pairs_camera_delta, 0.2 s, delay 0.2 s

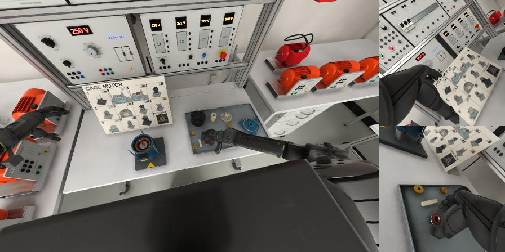R 108 89 749, 0 51 86, -71 -61 35, 45, tips 12 11 105, 20 68 105, 6 68 105, -9 33 55, -18 32 50. L -450 -2 444, 9 10 99, -20 98 -8, 81, tips 13 10 103, 18 -89 104, 3 -90 105, -11 -90 102, -24 -88 86. Base. Camera 720, 0 -50 -86

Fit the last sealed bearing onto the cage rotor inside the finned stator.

R: position x=+0 y=+5 z=+7 rotation rx=+0.2 ry=+0.0 rz=+0.0 grip=-1 thumb thumb_x=+0 thumb_y=+0 thumb_z=+0 index index_x=+0 index_y=-1 index_z=+0 middle middle_x=+0 middle_y=-2 middle_z=+0 ring ring_x=+0 ring_y=+0 ring_z=+0 little little_x=+0 little_y=+0 little_z=+0 | L: position x=+0 y=+0 z=+0 | base forward=+0 left=+0 turn_left=+0.0
